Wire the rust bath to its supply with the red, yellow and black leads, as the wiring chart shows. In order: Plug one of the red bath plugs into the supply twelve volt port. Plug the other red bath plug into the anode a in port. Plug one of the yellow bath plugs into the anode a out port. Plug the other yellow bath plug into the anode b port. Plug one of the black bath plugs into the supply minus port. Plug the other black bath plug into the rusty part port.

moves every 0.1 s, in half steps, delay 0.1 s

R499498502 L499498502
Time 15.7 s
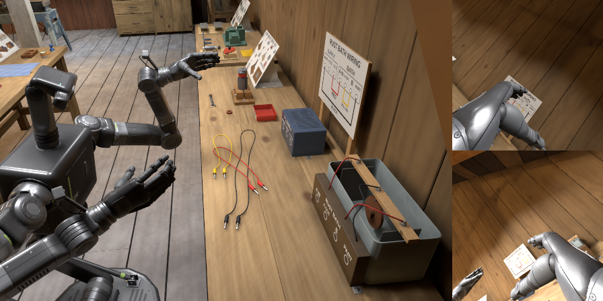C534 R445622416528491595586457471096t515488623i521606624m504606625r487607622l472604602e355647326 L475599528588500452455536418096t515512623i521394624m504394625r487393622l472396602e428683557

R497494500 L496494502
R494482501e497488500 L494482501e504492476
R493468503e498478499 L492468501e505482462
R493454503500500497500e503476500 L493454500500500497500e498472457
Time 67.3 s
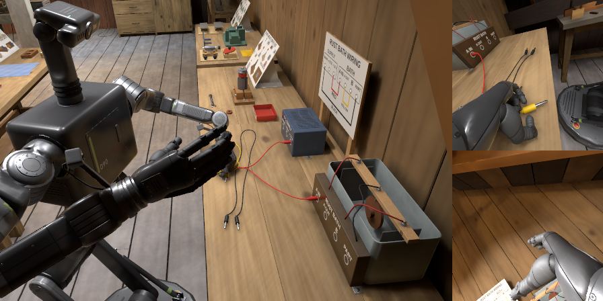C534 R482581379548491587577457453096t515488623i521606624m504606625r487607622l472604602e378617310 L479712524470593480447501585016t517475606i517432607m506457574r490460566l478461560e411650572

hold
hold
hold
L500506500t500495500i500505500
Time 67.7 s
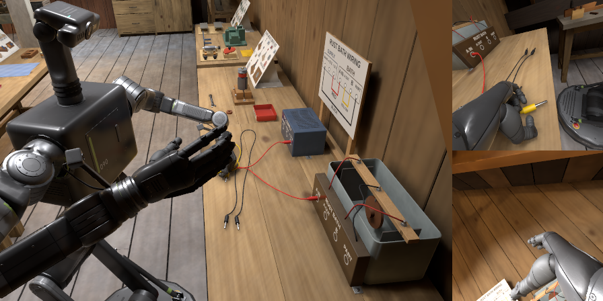C534 R482581379548491587577457453096t515488623i521606624m504606625r487607622l472604602e378617310 L479712524470593480447501585015t517475606i517432607m506457574r490460566l478461560e411650572

L500504500
hold
Li500505500
L500504500t500499500
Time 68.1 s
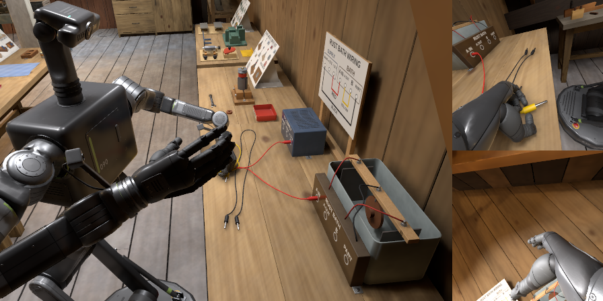C534 R482581378548491587577457453096t515488623i521606624m504606625r487607622l472604602e378617310 L479712524469593480447501585008t517470606i518436608m506457574r490460566l478461560e412650572

Lt500498500i500505500
Lt500497500i500505500
Lt500496500i500505500
Li500501500
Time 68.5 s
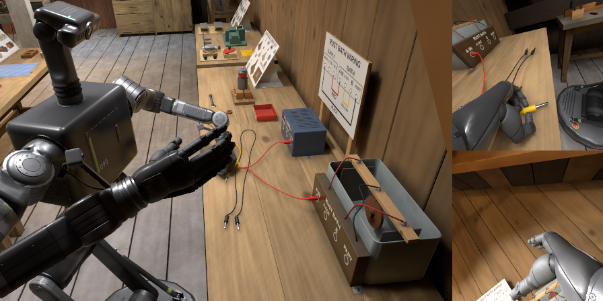C534 R482581378548491587577457453096t515488623i521606624m504606625r487607622l472604602e378617310 L479712524469593480447501585003t517468606i518442608m506457574r490460566l478461560e412650572

Lt501497498i501504498m500499499
Lt501490494i502511493m500500497r500500497l501499498
Lt503483490i504517489
Lt502481489i504518488m500500497r500500497l501500497
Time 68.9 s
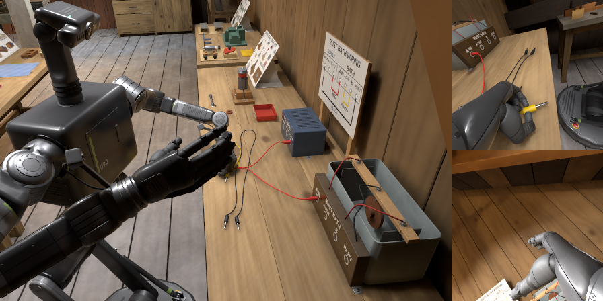C534 R482581378548491587577457453096t515488623i521606624m504606625r487607622l472604602e378617310 L479712524469593480447501585001t518466606i518443608m506457573r490460564l479461559e412650572

Lm500500497r500500497l500500498
Lm500500497l500500498
Li504519488m500500497r500500497l500500498
Lm500500497r500500497l501499498
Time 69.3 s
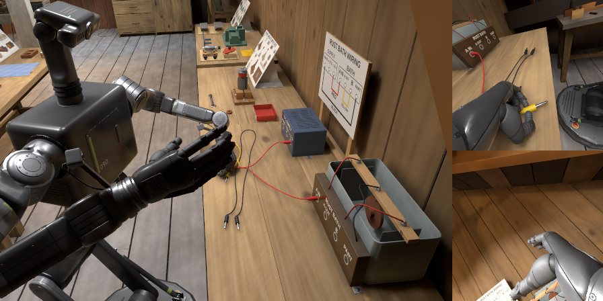C534 R482581378548491587577457453096t515488623i521606624m504606625r487607622l472604602e378617310 L479712524469593480447501585001t518466606i519443608m506457569r490460561l479460556e412650572

hold
Lt502481489m500500497r500499497l500499498
hold
L502500501
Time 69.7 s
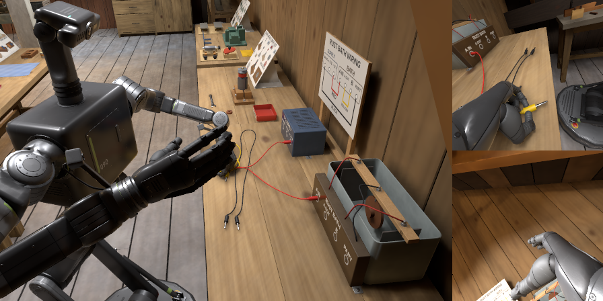C534 R482581378548491587577457453096t515488623i521606624m504606625r487607622l472604602e378617310 L479712524469593480447500585000t518465606i519443608m506457565r490459558l479459553e412650572

L504478498500494503500m500499498r500499498l500499498
L510452492499486504500
L517434483497478508500t501484491i503516490e498472513
L522432476496474509500t500489494i502512493m500499498r499499499l500499499
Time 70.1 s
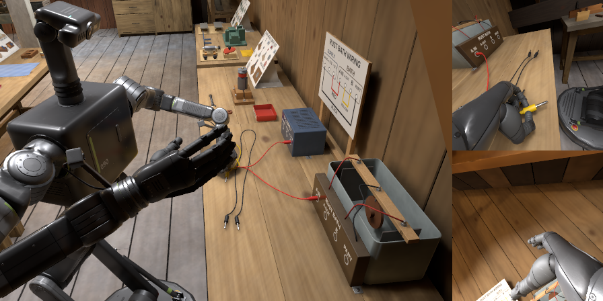C534 R483581379548491587577457453096t515488623i521606624m504606625r487607622l472604602e378617310 L480706523468592478442499581001t518465606i519444608m506456563r490458556l478458551e411648573

L525450471498470510500t501491496i502510495m500499499
L527470468496466512500r499499499
L532488464496464512500r500499500l500501500
L535496461495464511500
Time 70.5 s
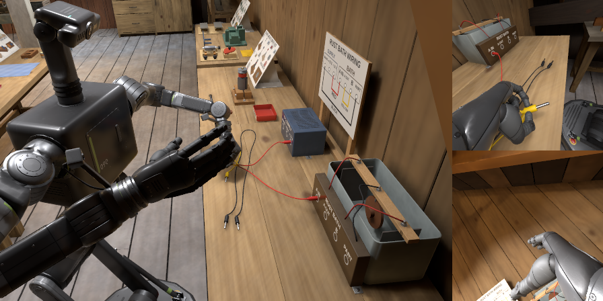C534 R482581379548491587577457453096t515488623i521606624m504606625r487607622l472604602e378617310 L485697517467589468426496567002t518466607i521444609m506455562r490457555l478457551e412644575

L535498456496462512500
L535500456495462514500t501488493i500511493
L537500455496462512500t502486492i501513491
L537500455495462511500t502484491i502515490
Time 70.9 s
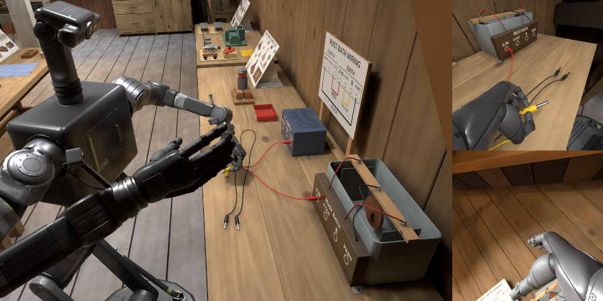C534 R482581379548491587577457453096t515488623i521606624m504606625r487607622l472604602e378617310 L492697508468585457412490546002t518466607i518444609m506455562r490457555l478458551e417643575

L534498455495462511500t502482490i504516489
L535498456496462512500t502481489i504518488
L534498455496462512500t502480488i504519487
L534500455496462512500
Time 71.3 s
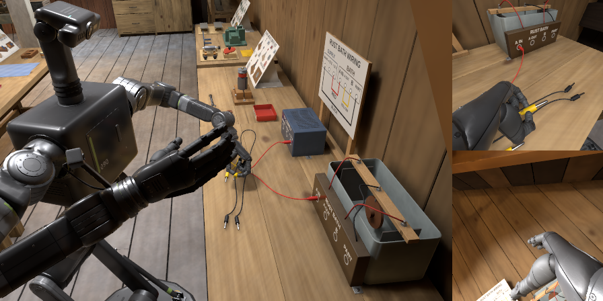C534 R483581379548491587577457453096t515488623i521606624m504606625r487607622l472604602e378617310 L499697499474581448404483522002t518466607i518444609m506455562r490457556l478458551e424644574

L534500455495460514500t502483490i504516489
L535498456496460512500t501487493i502512492
L534498455496460512500t501489494i502510493
L532500454496462512500t501490495i501510494
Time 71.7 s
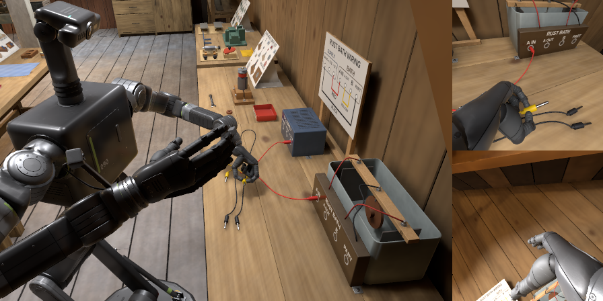C534 R483581378548491587577457453096t515488623i521606624m504606625r487607622l472604602e378617310 L506697490482578440403475496002t518466607i522444609m506455562r490457556l478458551e429653568

L532500454495462514500
L534500455495462514500
L533500457496462512500
L534500455496462512500
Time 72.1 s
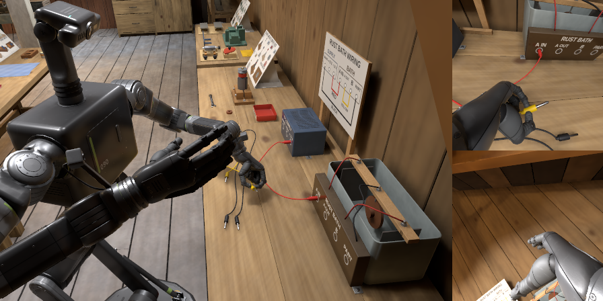C534 R483581378548491587577457453096t515488623i521606624m504606625r487607622l472604602e378617310 L514697480492574434411465472002t518466607i520444609m506455562r490457556l478458551e435665558

L534498455496464512500
L532498454496464512500
L531500456496462512500
L532500454496462512500
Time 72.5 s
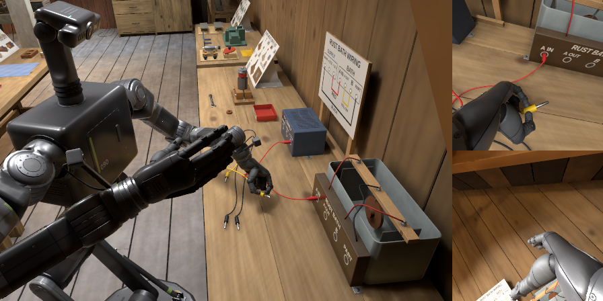C534 R483581378548491587577457453096t515488623i521606624m504606625r487607622l472604602e378617310 L520696471504572431424457451002t518466607i520444609m506455562r490457556l478458551e442674544

L532500454496462512500
L532498454496462512500
L532498454496462512500
L532498454496464512500
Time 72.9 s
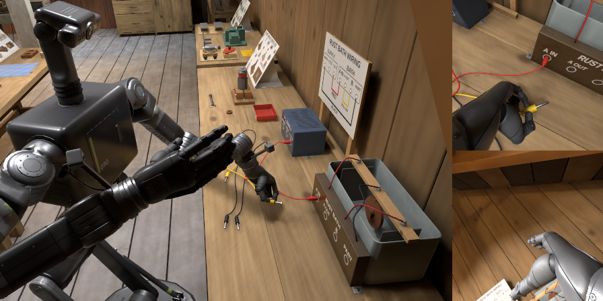C534 R483581378548491587577457453096t515488623i521606624m504606625r487607622l472604602e378617310 L528696461516571432444450434002t518466607i520444609m506455562r490457556l478458551e449679528

L532498454496464512500
L533498457496462512500
L534498455496462512500t502489494
L533500457496462512500t501490495e540480435
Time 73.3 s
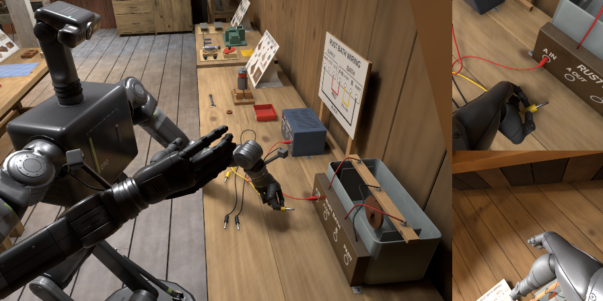C534 R483581378548491587577457453096t515488623i521606624m504606625r487607622l472604602e378617310 L535696452527571435467444424002t518466607i520444609m506455562r490457556l478458551e456680512

L535500464496464512500t502489494e547470454
L538502473496466512500t501490495e549464466
L546506483496470509500e545462471
L553510494496472509500e539464469
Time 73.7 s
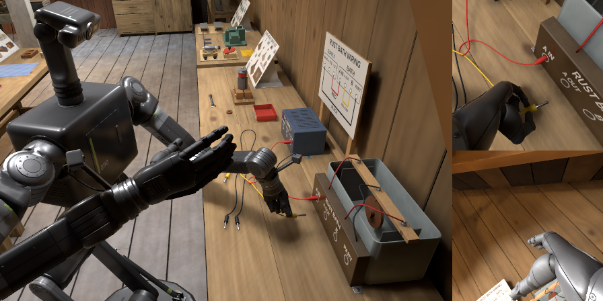C534 R483581378548491587577457453096t515488623i521606624m504606625r487607622l472604602e378617310 L542697445536573442492440420002t518466607i520444609m506455562r490457556l478458551e465675501

L552512502497476508500t502489494
L545510505497480508500t502487493i501512492
L527506504498488503500t502485492i502514491
L509500504t502483490i502516489
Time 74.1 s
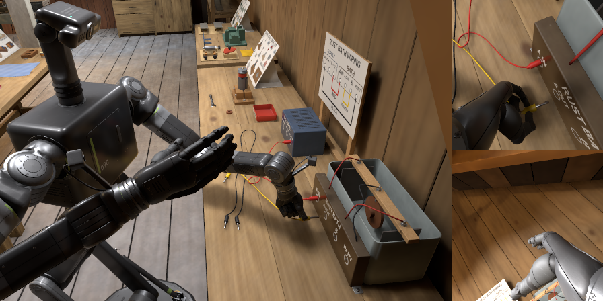C534 R483581378548491587577457453096t515488623i521606624m504606625r487607622l472604602e378617310 L553700445541574446508439422002t518466607i520443609m506455562r490457556l478458551e472668494

Li502515490
Lt501488494i503512493
Lt500490495i502510494
hold
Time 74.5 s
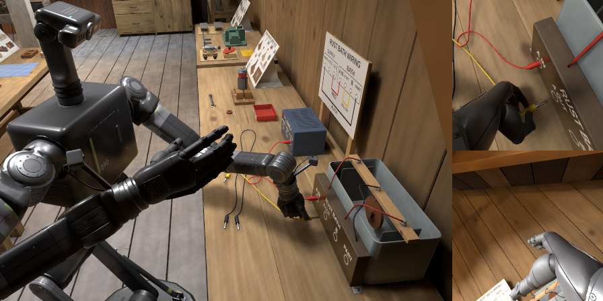C534 R483581378548491587577457453096t515488623i521606624m504606625r487607622l472604602e378617310 L553700445542573446508438422002t518466607i518444609m506455562r490457556l478458551e473667493

hold
L498498503
hold
L499498504
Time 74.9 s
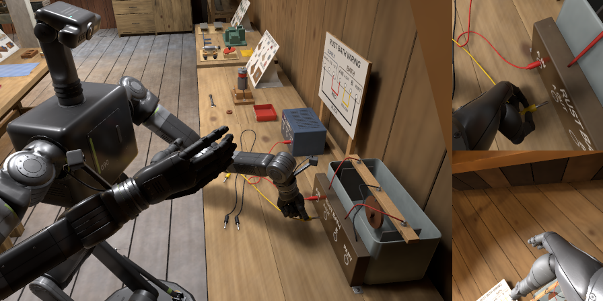C534 R483581378548491587577457453096t515488623i521606624m504606625r487607622l472604602e378617310 L553700445542573446508438422002t517466606i518444609m506455562r490457556l478458551e472667494

hold
hold
hold
hold
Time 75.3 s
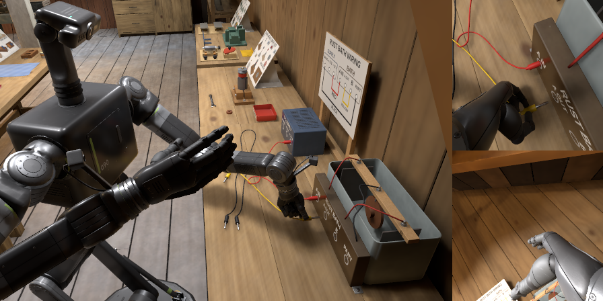C534 R483581378548491587577457453096t515488623i521606624m504606625r487607622l472604602e378617310 L553700445542573446508438422002t517466606i518444609m506455562r490457556l478458551e472667494

hold
L507496507502498501500
L516496511500496503500
L522496511
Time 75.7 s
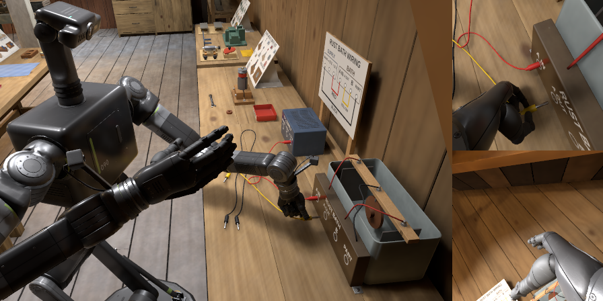C534 R483581378548491587577457453096t515488623i521606624m504606625r487607622l472604602e378617310 L554700446542574447509439421002t517466606i518444608m506455562r490457556l478458551e473667494

L518498505
L517496504
L515498503
L509498504
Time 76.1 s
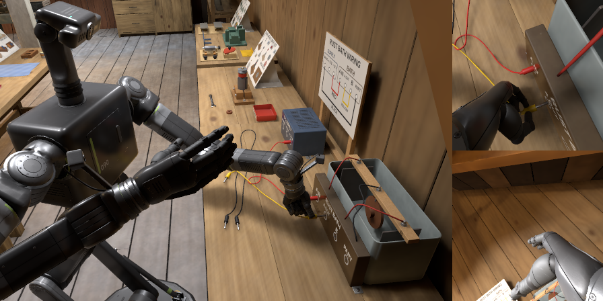C534 R483581378548491587577457453096t515488623i521606624m504606625r487607622l472604602e378617310 L558700447542574447510439422002t517466606i518444608m506455562r490457556l478458551e475664492

hold
hold
L499498502
hold
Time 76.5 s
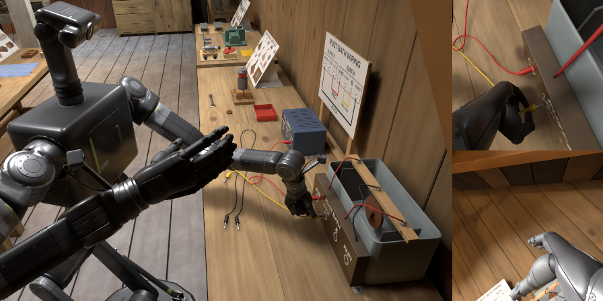C534 R483581378548491587577457453096t515488623i521606624m504606625r487607622l472604602e378617310 L559700447542574447510439422002t517466607i518444608m506455562r490457556l478458551e476663492

L502498501
L506498502500498500500
L509496501500496500500
L510496500500496500500
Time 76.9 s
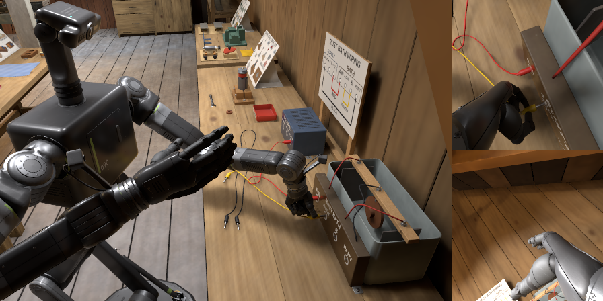C534 R483581378548491587577457453096t515488623i521606624m504606625r487607622l472604602e378617310 L560700447542574448511439422002t517466607i518444609m506455562r490457556l478458551e476662491

L512496501501496498500t501489495i502511494
L515496503t502487493i503513492
L517496504t503485492i503515491
L519496504498500499500t503484491i503517489
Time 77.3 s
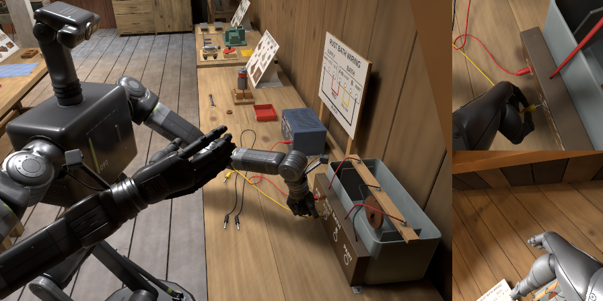C534 R482581378548491587577457453096t515488623i521606624m504606625r487607622l472604602e378617310 L562699447543574449512439421002t516466606i518443609m506455562r490457556l478458551e477661490

L516498501t503482490i504518488
L518496503t504480488i504520486
L518496503
L520496502
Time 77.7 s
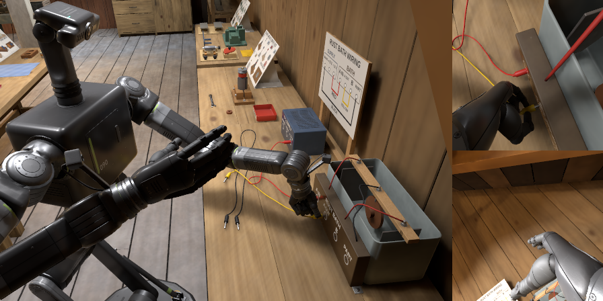C534 R482581378548491587577457453096t515488623i521606624m504606625r487607622l472604602e378617310 L563699447543574449513439422001t515465606i518443609m506455562r490457556l478458551e478659489

L524496504
L527496504
L520498502
L513496502
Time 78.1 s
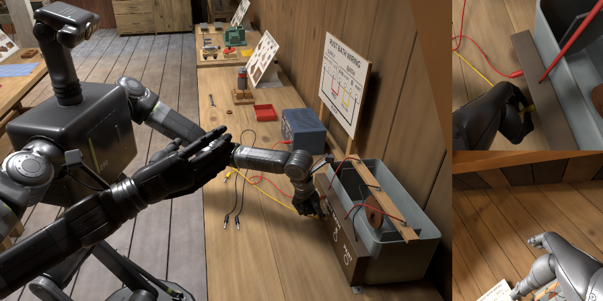C534 R482581378548491587577457453096t515488623i521606624m504606625r487607622l472604602e378617310 L566699447543574449513439422001t515465606i518443609m506455562r490457556l478458551e479657488

hold
hold
hold
L503498502500502497500
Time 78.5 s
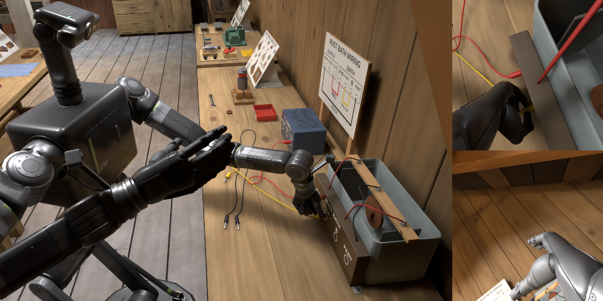C534 R482581378548491587577457453096t515488623i521606624m504606625r487607622l472604602e378617310 L566699447543574449513439422001t515465606i518443609m506455562r490457556l478458551e480657488

L498498503500504497500
L495500504501504496500
L493500503
L493498503500502497500t503482490i504518488
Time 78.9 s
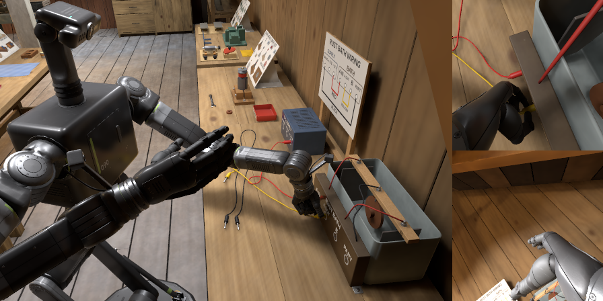C534 R483581378548491587577457453096t515488623i521606624m504606625r487607622l472604602e378617310 L566699448544574448509439421001t516465606i518443609m506455562r490457556l478458551e479659489

Lt502486493i503514491
hold
Lt502484492i503516490
Lt503482490i504517488
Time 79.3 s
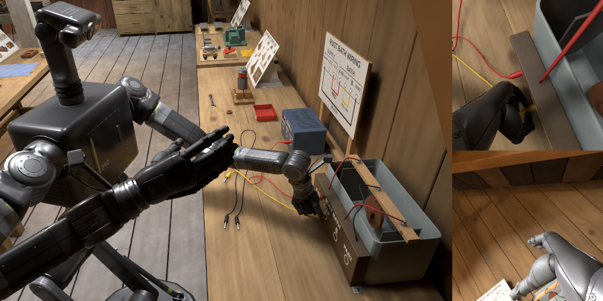C534 R483581378548491587577457453096t515488623i521606624m504606625r487607622l472604602e378617310 L566699448544573448509439421002t517466607i518443609m506455562r490457556l478458551e478660490

Lt502485492i503515490m500500501r500500501l501500501
L499500502t501494497i501505495m500501505r500500503l501500503
Lt500504499i499493498m500501507r500502507l501502506
Lt500508501i498488499m500503509
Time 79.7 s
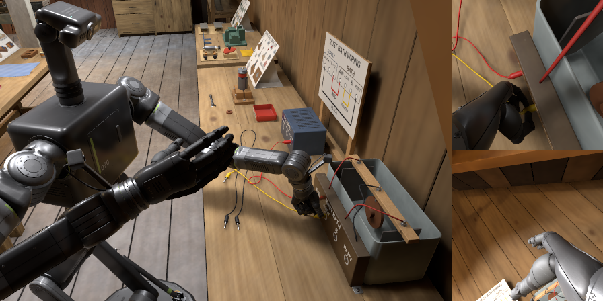C534 R483581378548491587577457453096t515488623i521606624m504606625r487607622l472604602e378617310 L566699448544573448509439421001t517466606i519443608m506456565r490457558l478459553e478660490

Lt500509501i498488500m500501508l500501503
L500498503t500508501i499493500r500500503l500500502
Lt500503499i500498500m500499502r500500503
Li500501500r500500504l500500502
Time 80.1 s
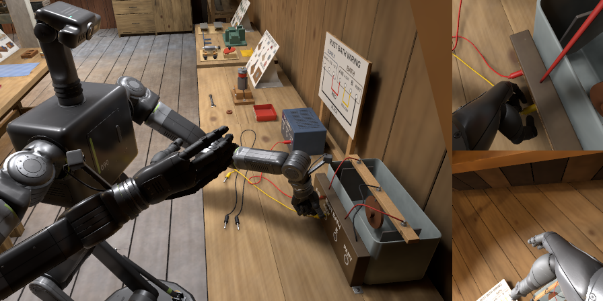C534 R483581378548491587577457453096t515488623i521606624m504606625r487607622l472604602e378617310 L565700448544573448509439421016t517475607i517431607m506457574r490459563l478460557e478660490

Li500501500r500501504
L498494503r500501504l501500501
L489476502
L480456501r500500499l501501501
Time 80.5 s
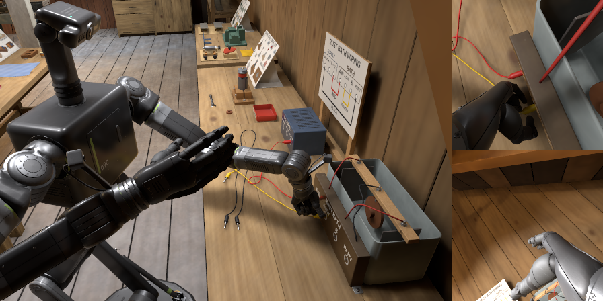C534 R483581378548491587577457453096t515488623i521606624m504606625r487607622l472604602e378617310 L565699448544573448509439421016t517475606i517431608m506457574r490460568l478460559e478660490

L464450499501506498500r500500498e492510521
L448456498503512495500e487522530
L425466499507522493500r500500499e473536545
L406472505510530492500e473536566
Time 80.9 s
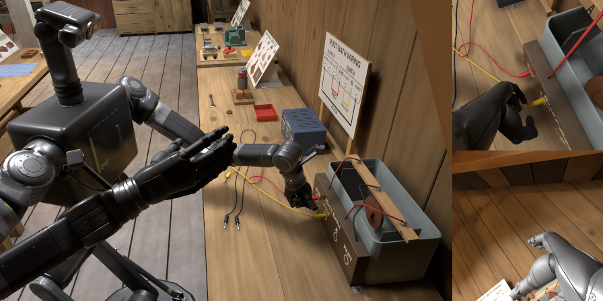C534 R483581378548491587577457453096t515488623i521606624m504606625r487607622l472604602e378617310 L557690447543573447503440420016t517475606i517431608m506457574r490460567l479461560e477662494

L401480526511536491500e468532590
L406488554512538489500e459528603
L416494575511538491500e451524612
L422496587511536491500e446512619
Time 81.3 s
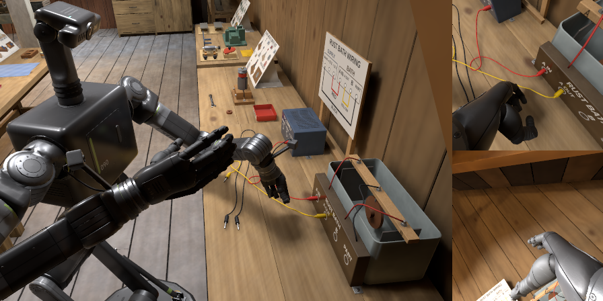C534 R483581378548491587577457453096t515488623i521606624m504606625r487607622l472604602e378617310 L538686454535575444479448417016t517475606i517431608m506457574r490460567l479461560e470669510

L426498592511534491500
L426498595510534490500
L427500593510534490500
L427500593511534491500
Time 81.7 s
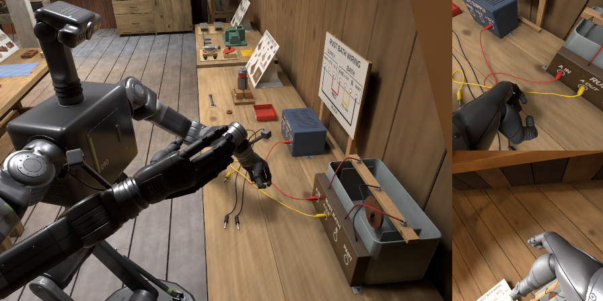C534 R483581378548491587577457453096t515488623i521606624m504606625r487607622l472604602e378617310 L522686472527577442456456422016t517475606i517431608m506457574r490460567l479461560e458670535

L427498593511536491500
L431498588511534491500
L440498575510528492500
L450498560506522495500e433412578
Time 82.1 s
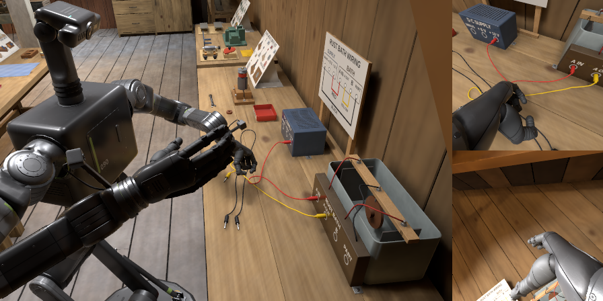C534 R483581378548491588577457453096t515488623i521606624m504606625r487607622l472604602e378617310 L507686490519580443436466431016t517475606i517431608m506457574r490460567l479461560e440659561

L459498552506520495500
L462500547506518495500e444412551
L466500542505518496500e437442534
L465500539505516496500e422488514
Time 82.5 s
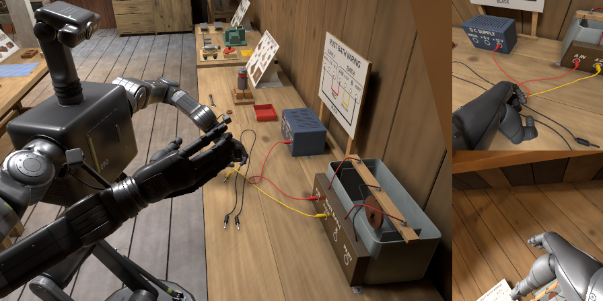C534 R483581378548491588577457454096t515488623i521606624m504606625r487607622l472604602e378617310 L499686501514582444425472440016t517475606i517431608m506457574r490460567l479461560e427640575

L466500542505516496500e407520501
L461500548506518495500e390532489
L450500565507524493500e362530477
L435498582511530491500e338526460
